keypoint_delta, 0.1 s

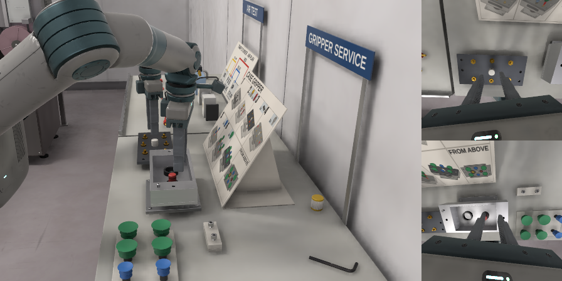R -70 452 961, -3 100 6, -7 6 -100, 35. L -180 497 1306, 0 100 0, 31 0 -95, 46. Base. Camera 584, 0 38 92, 100 -1 0

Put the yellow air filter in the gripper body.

R525499465508495515486501520 L500500500 B500500500
